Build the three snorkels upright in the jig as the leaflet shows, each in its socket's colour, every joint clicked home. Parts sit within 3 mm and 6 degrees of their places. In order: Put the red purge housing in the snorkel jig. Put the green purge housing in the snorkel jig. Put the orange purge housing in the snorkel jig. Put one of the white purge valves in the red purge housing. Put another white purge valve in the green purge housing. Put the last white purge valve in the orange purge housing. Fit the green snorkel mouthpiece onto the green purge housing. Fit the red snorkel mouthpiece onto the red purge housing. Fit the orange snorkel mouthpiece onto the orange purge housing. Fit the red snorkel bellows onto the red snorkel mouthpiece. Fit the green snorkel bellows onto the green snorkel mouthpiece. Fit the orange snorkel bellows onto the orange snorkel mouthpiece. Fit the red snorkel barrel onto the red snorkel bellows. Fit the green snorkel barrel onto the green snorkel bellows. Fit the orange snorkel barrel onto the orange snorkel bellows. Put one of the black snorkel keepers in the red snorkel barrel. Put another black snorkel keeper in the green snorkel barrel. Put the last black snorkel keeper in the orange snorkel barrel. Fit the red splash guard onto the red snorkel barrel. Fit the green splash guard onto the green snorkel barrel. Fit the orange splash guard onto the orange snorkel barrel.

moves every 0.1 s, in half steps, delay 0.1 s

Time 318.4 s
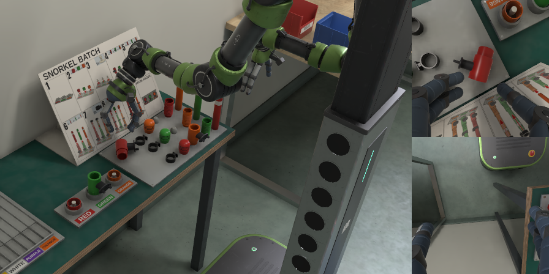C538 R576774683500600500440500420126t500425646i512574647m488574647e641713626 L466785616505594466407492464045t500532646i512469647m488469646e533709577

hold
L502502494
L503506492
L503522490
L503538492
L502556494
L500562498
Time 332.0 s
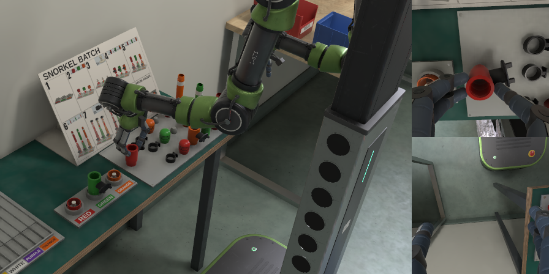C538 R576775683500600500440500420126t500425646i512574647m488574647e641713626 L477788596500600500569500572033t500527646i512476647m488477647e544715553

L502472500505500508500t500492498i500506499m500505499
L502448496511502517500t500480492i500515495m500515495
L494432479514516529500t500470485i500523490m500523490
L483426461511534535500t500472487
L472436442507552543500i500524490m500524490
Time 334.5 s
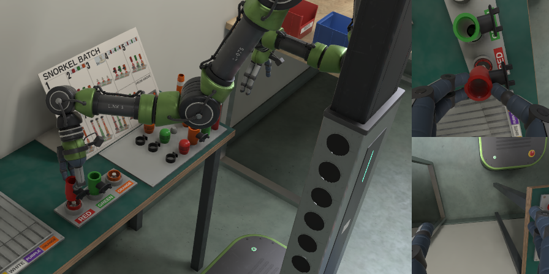C538 R576775683500600500440500420126t500425646i512574647m488574647e641713626 L442777542496600505553507415026t500521644i512478646m488478646e522710550

Lt500469485i500530487m500530487
L502500500t500473488i500527489m500527489
hold
hold
L500506500500498494500
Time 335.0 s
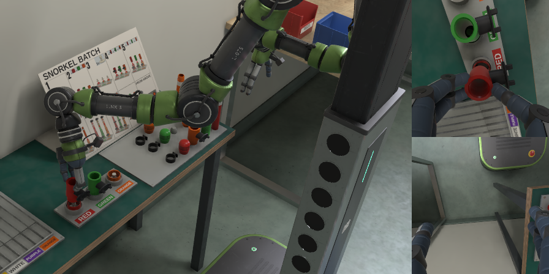C538 R576775683500600500440500420126t500425646i512574647m488574647e641713626 L442778542497600505553506415027t500522644i512478646m488478646e520709550

L500510498501496490500
L500510498
L500508498
L502512500
L504520500
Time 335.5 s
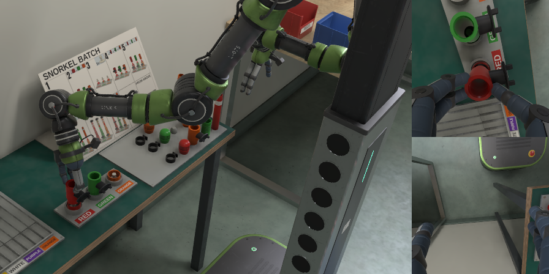C538 R576775683500600500440500420126t500425646i512574647m488574647e641713626 L442779542501600505554504416027t500522644i512478646m488478646e517708550

L504526500
L502530500
L502532500
L502532500
L502532500500500500500
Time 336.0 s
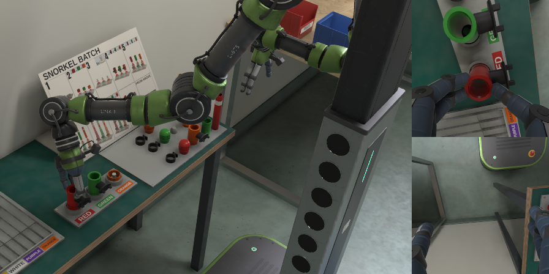C538 R576775683500600500440500420126t500425646i512574647m488574647e641713626 L442785542502600505555504416027t500522644i512478646m488478646e516707550

L502532500t500471487i500528488m500528488
L502534500t500465481i500530487m500530487
Lt500461477i500533484m500533484
Lt500460475i500535483m500535483
L502530500t500461476
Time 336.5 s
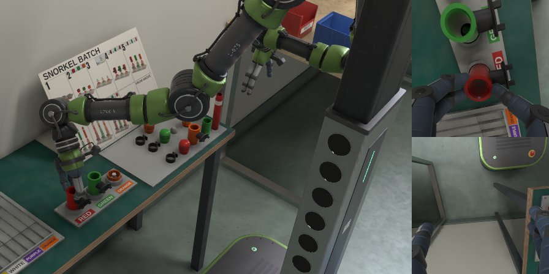C538 R577775683500600499440499420126t500425646i512574647m488574647e641713626 L442786542502600505555503416026t500521643i512478646m488478646e514706551

Lt500461477m500535484
hold
L504528500t500469485i500527489m500527489
L504520500t500489496i500510497m500510497
L504510500t500501500i500499500m500499500
L502506500t500502500i500498500m500498500
L502502500t500503500i500497500m500497500
L502498500t500503501
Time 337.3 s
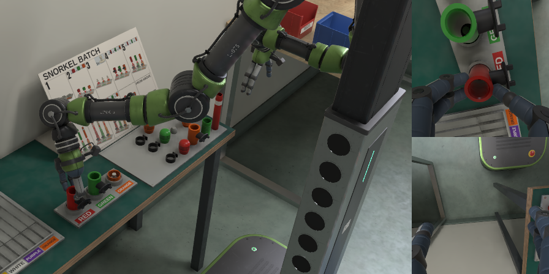C538 R577775683500600499440499420126t500425646i512574647m488574647e641714627 L442786542502600505555503416030t500523642i512476646m488476646e514707551

L504494500502500502500i500498500m500498500
L508476503501498514500t500502501
L517458509500492528500
L539454535503476540500t500501501i500498500m500498500
L567460561507456545500t500502502m500497501
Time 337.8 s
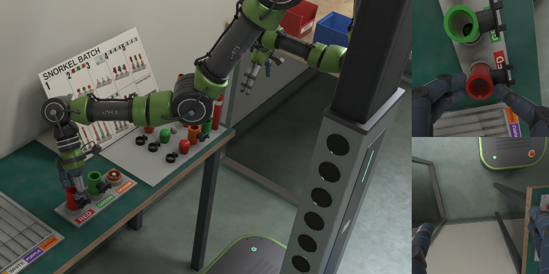C538 R576774683500600500440500420126t500425646i512574647m488574647e641714626 L442785542499600505555505417036t500526643i512473646m488474646e519709550

R504500500 L588474585517440541500t500503502i500498500
L601482596523430536500
L604490602532428529500t500502501
L606494604537426519500
L604498604540426507500
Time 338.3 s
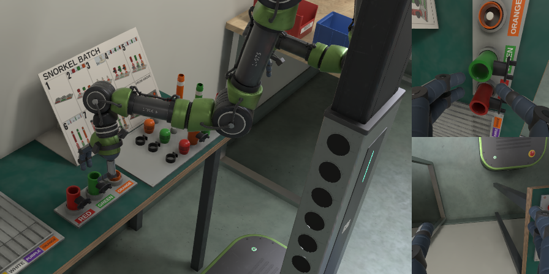C538 R577774683500600500440500420126t500425646i512574647m488574647e641713626 L454779555471595507574527438041t500529645i512471646m488471647e546716550

L604498604540428495500
L602500604539428485500
L602500606538428477500
L600500606533428468500
L600498608527428460500
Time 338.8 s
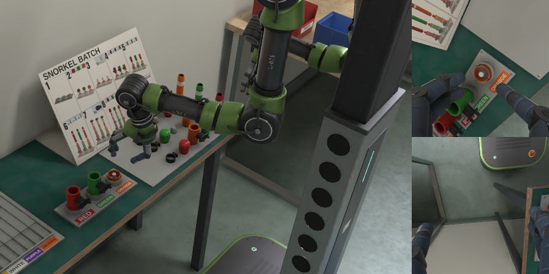C538 R576774683500600500440500420126t500425646i512574647m488574647e641713626 L475778577464592513592537492042t500530645i512471646m488471647e562716547

L600498608517426455500
L598498608508426450500
L598498608498424452500
L598500610493422455500
L602500610491422463500
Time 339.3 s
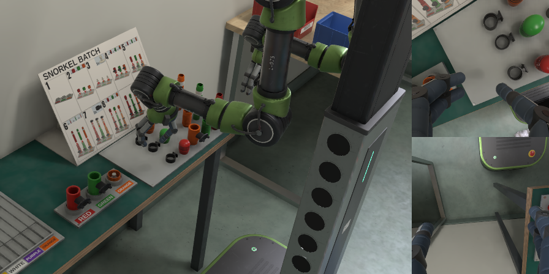C538 R576774683500600500440500420126t500425646i512574647m488574647e641713626 L494778597483598509590512541042t500530645i512471646m488471647e564716545

L602500610492422473500
L602500608495422482500
L598500604499424490500
L589500595500430494500
L578504582502440496500
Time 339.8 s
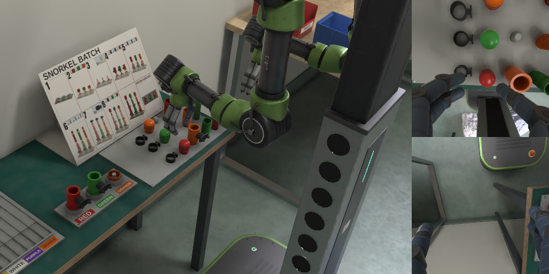C538 R576775683500600500440500420126t500425646i512574647m488574647e641713626 L513778617498600499560502580042t500530645i512471646m488471647e563716541

L556514560504458498500
L535524537504474498500
L519522519
hold
hold
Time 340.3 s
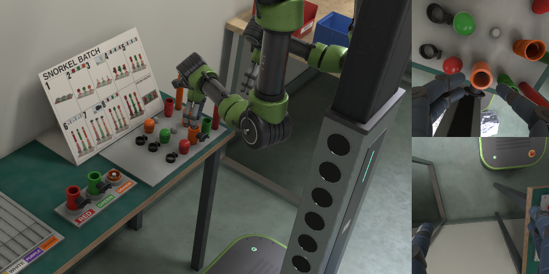C538 R576775683500600499440500420126t500425646i512574647m488574647e641713626 L524781628500600499536500593042t500530645i512471646m488471647e562715539

hold
hold
L500514498
L500528498
L500536498
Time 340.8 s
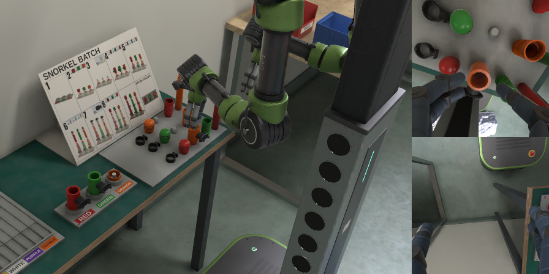C538 R576775683500600499440500420126t500425646i512574647m488574647e641713626 L524782629500600500535500594042t500530645i512471646m488471647e562715539

L500536500
L500526498
hold
hold
hold
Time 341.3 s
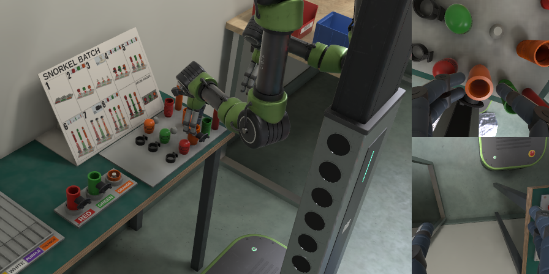C538 R576775683500600499440500420126t500425646i512574647m488574647e641713626 L524788629500600500535500594042t500530645i512471646m488471647e561716540

hold
L502498500t500492501i500507501m500505500
L502496500t500490501i500510501
Lt500495500i500504500m500505500
L500492500i500502500m500505500
L500472498t500491497i500507498m500505499
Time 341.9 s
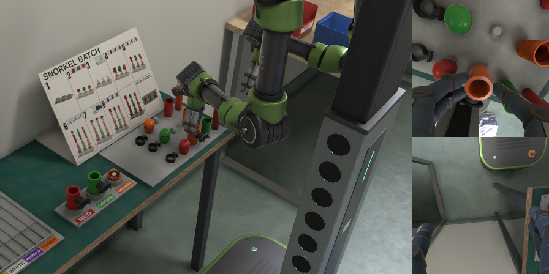C538 R576775683500600499440500420126t500425646i512574647m488574647e641713626 L524788629500600500535500594032t500524646i512476647m488475647e561716540

L498448496t500476491i500518494m500515495
L485426483t500469486i500524491m500521492
L467416465498500502500t500472487
L440428443t500475488
L420448424t500473487i500525490m500523491
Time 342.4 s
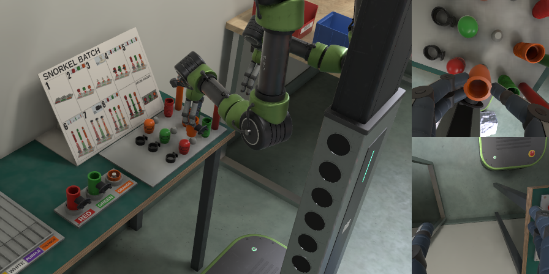C538 R576775683500600499440500420126t500425646i512574647m488574647e641713626 L521777626500600500535500594027t500521645i512477647m488476647e562715539

L407472411496498502500t500470485i500528489m500526490
L399488404t500467483i500530487m500528488
L397498400
L395502400496500502500
L395504400t500468483
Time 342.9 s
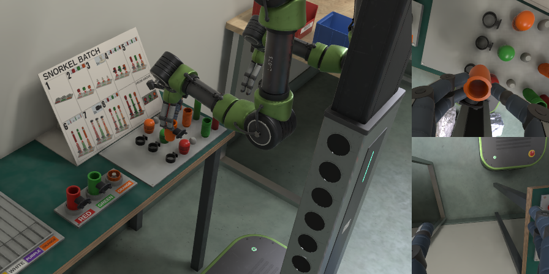C538 R576775683500600499440500420126t500425646i512574647m488574647e641713626 L505772612499600499534501594027t500520644i512477647m488476647e565715541

L393504400496500502500
L393504400496500502500
L393504400496500502500
L397506402496500502500
L401506406496500502500
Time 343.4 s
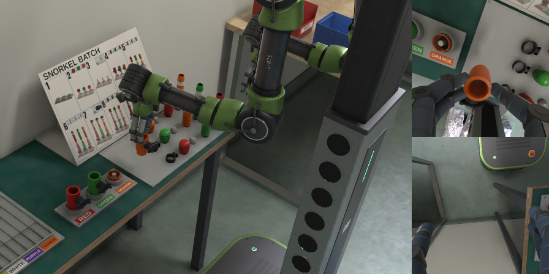C538 R576775683500600499440500420126t500425646i512574647m488574647e641713626 L485773593499600497534503594027t500520644i512477647m488476647e560716547

L410506415496500502500
L423506426496500502500
L448516448
L468524467t500470485i500529488m500527488
L487522485498500502500t500475489i500524490m500522491
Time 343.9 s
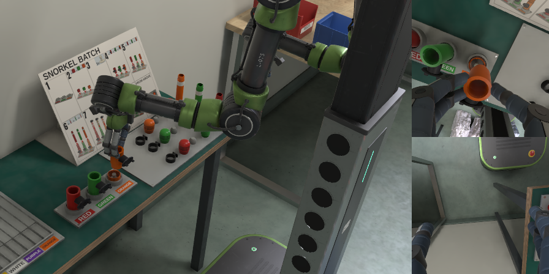C538 R576775683500600500440500420126t500425646i512574647m488574647e641713626 L467775577499600495534505594027t500520644i512477647m488476647e548716550

L494514494t500477491i500523492m500521492
hold
Lt500476490i500524491m500522492
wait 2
L502504498502502498500
L502512498504504498500
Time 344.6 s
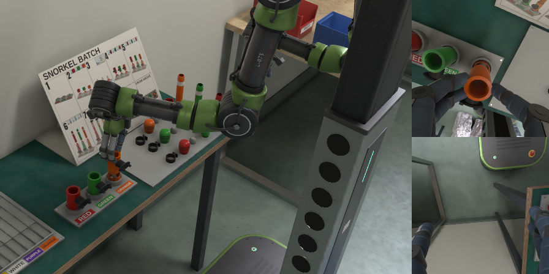C538 R576775683500600500440500420126t500425646i512574647m488574647e641713626 L466778576498600494534506594027t500521645i512477647m488476646e546716550

L502520498
L502526500504502498500
L502530500
L502532500
L502532498
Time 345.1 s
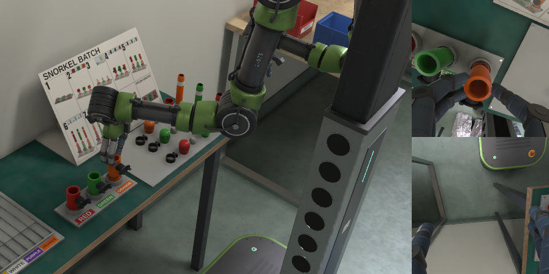C538 R576775683500600500440500420126t500425646i512574647m488574647e641713626 L466782576499600497536504593027t500521645i512477647m488476646e545716550

L502532498
L502532500
L502530500t500475489m500522491
L504532498t500471486i500527489m500525489
Lt500465481i500530488m500528489
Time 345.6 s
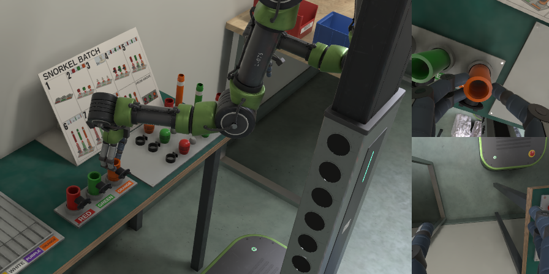C538 R577774683500600500440499420126t500425646i512574647m488574647e641713626 L466786576498600497536503593027t500521645i512477646m488477646e544715550

Lt500461476i500534485m500532487
Lt500459474i500535483m500534486
Li500536483
hold
L504522498t500468483i500529489m500527490
L504514498t500488496i500510498m500510498
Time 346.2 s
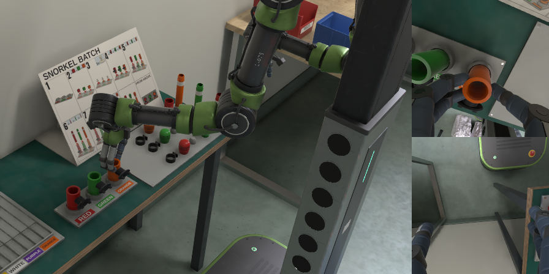C538 R577775683500600499440499420126t500425646i512574647m488574647e641713626 L466787576498600497536504593026t500520643i512477646m488476645e544715550

L502508498t500501500i500499500m500500501
L502504496t500502500i500498500m500499500
L502500498t500503500i500498500m500498500
L502492498t500503500i500498500m500497500
Li500498500m500497500
hold
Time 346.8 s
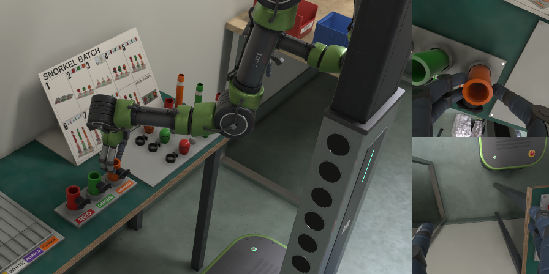C538 R576775683500600500440500420126t500425646i512574647m488574647e641714626 L466787576499600497536503593034t500524644i512474646m488473646e545716550

Lt500501500i500498500m500501500
Lt500503501m500501500
L500498500t500504501m500500501
Lt500504501i500499500
Lt500503501
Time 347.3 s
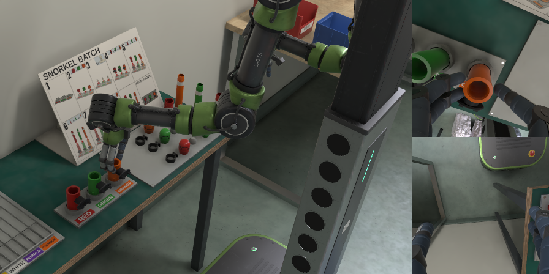C538 R576774683500600500440500420126t500425646i512574647m488574647e641713626 L466787576499600497536503593039t500528644i512471646m488472646e545715550

Lm500499500
R502490500e500490500 L502488498e500490500
R502472500e500474500 L502472498e500474500
R502452500e500458500 L502452500e500456500
R502438498e500446500 L502438500e500446500
R502432498e500442500 L502432500e500442500
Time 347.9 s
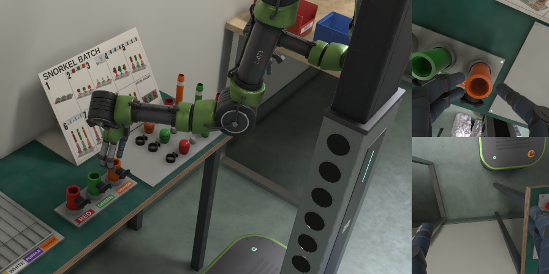C538 R576771683500600500440500420126t500425646i512574647m488574647e641711626 L466783576499600497536503593042t500530645i512471646m488470647e545713550

R502434498e500440500 L502434500e500440500
R502446500e500440500 L502446498e498440500
Re498456500 Le498454500
hold
L502494500
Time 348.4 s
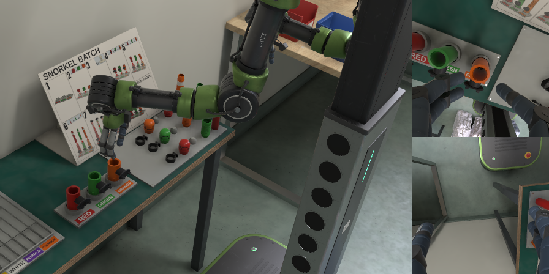C538 R576760683500600500440500420126t500425646i512574647m488574647e641700626 L466772576499600497536503593042t500530645i512471646m488470647e545702550

hold
hold
hold
hold
L507486513t500497500i500503500m500503500
L515478533500496500500t500492498i500506499m500507499
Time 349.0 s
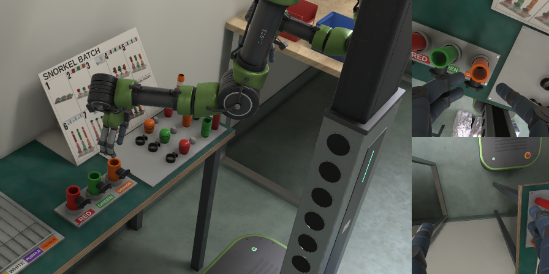C538 R576760683500600500440500420126t500425646i512574647m488574647e641698626 L466772576499600497536503593042t500530645i512471646m488470647e545700550

L529482566500492500500t500498500i500503500m500503500
L543492598500488500500t500490497i500508498m500508498
L553506622502486500500t500502501i500499500m500499500
L558510635502484500500i500498501
L559514641504482500500
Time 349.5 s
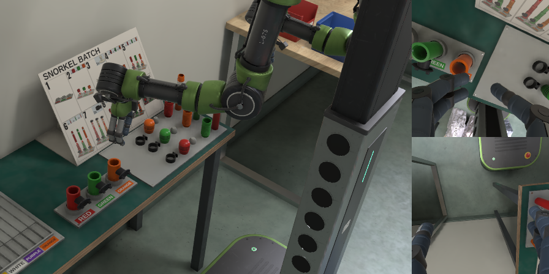C538 R576760683500600500440500420126t500425646i512574647m488574647e641698626 L471770588499600496531504595028t500522644i512477645m488477645e548701551

L561516641504482500500m500498501
L561516643504482500500
L563516643504482498500
L561514643504482500500
L561516643504482500500
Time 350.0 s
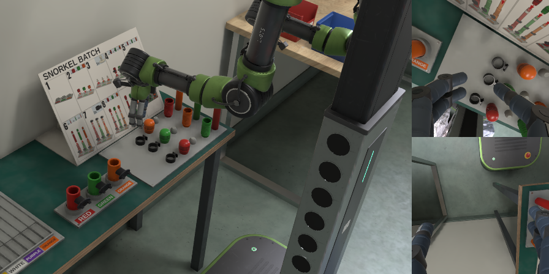C538 R576760683500600500440500420126t500425646i512574647m488574647e641698626 L482773615500600497520503598036t500527645i512474647m488473647e550701553

L561514643504482500500
L561516643504482500500
L561514641504484500500
L558516637504484500500
L553514624504486500500
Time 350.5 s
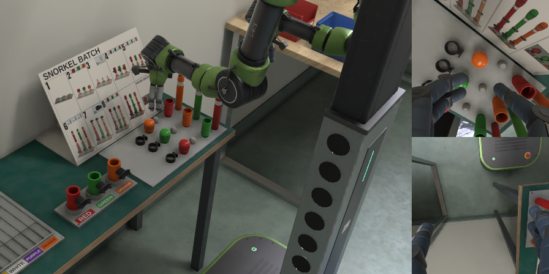C538 R576760683500600500440500420126t500425646i512574647m488574647e641698626 L493776642500600498508502600036t500527645i512474647m488473647e546700561

L548514608504486500500
L534520579
L522526548
L512524523
hold
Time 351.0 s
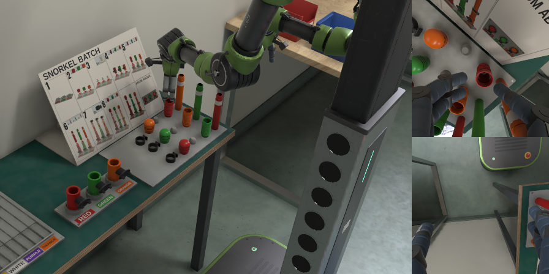C538 R577760683500600499440500420126t500425646i512574647m488574647e641698626 L501780662500600500501500600036t500527645i512474647m488474647e542697573

hold
hold
hold
hold
L500516500
L498532500500498498500
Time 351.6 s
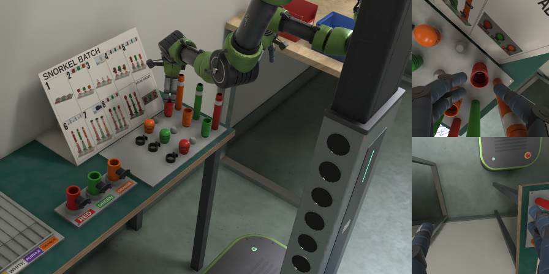C538 R577760683500600499440500420126t500425646i512574647m488574647e641698626 L502782663500600500500500600036t500527645i512474647m488473647e542697574

L498544500
L498544498
L500530498
L500516498
hold
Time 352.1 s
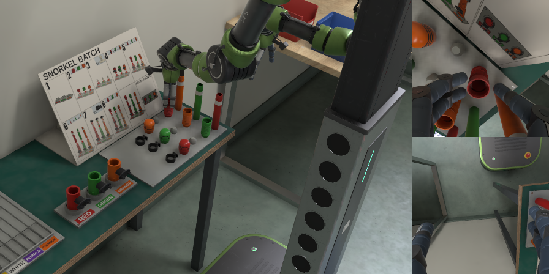C538 R577760683500600499440500420126t500425646i512574647m488574647e641698626 L502788663501600500500500600036t500527645i512474647m488473647e539695578

hold
hold
hold
Lt500492500i500509500m500509500
L500496498t500496499i500504499m500504499
Lt500481493i500515495m500515495
